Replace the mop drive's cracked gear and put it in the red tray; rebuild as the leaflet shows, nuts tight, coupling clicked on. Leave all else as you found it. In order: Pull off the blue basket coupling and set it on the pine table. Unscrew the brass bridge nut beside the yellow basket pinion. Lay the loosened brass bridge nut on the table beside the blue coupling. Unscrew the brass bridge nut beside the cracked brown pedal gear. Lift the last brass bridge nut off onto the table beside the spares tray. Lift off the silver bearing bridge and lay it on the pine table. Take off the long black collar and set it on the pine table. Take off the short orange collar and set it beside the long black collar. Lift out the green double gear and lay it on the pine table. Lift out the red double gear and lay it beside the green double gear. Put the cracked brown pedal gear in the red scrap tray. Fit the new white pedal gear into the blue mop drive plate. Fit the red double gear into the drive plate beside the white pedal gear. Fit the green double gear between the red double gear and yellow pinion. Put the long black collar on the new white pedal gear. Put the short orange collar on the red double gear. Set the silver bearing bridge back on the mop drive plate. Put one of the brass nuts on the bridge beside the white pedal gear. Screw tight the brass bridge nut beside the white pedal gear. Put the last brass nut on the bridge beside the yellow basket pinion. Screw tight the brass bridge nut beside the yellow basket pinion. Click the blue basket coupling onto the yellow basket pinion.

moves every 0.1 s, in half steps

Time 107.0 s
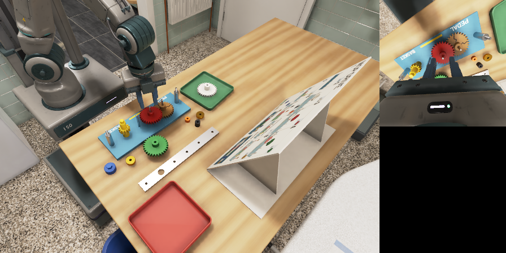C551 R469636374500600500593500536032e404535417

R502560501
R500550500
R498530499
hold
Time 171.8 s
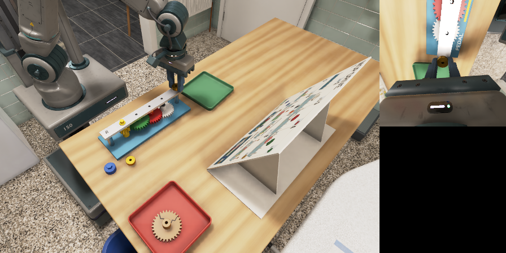C551 R490636394500600499423501564025e412538413

R496500499504624501500
R496500499504622501500
R496502499504622501500
R496502501504622501500
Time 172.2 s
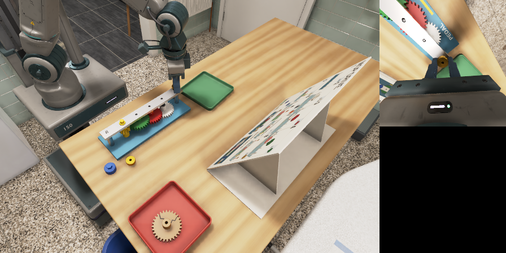C551 R490636394501600499499501600025e413538415

R496502501504622501500e508502520
R496502501503622503500
R496502501503622503500
R496502501506622502500
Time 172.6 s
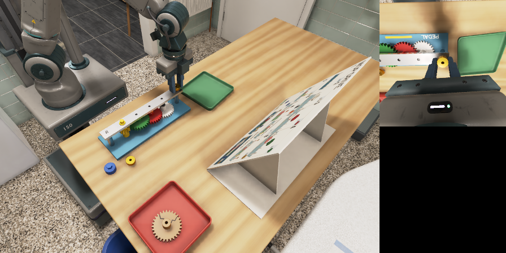C551 R490636393500600499575501566025e414538419

R497502503504622501500
R497502503504624501500
R497502503504624501500e509506524
R497504503504622501500
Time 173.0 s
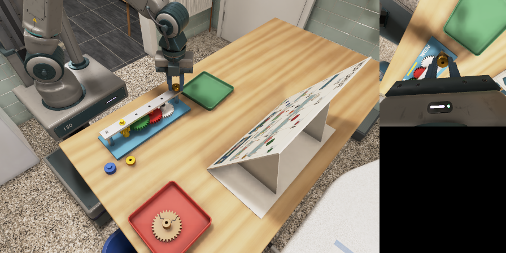C551 R490636393500600499599500485025e415539423

R497504503504622501500
R497504503503622503500
R497504503503622503500
R497504503503622503500e514512532
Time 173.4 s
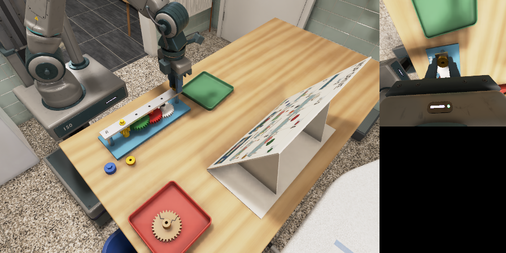C551 R490635393501600499562499422025e416540428

R499504502503622503500
R499506502503614503500
R499504502503574503500
R499504502504530501500
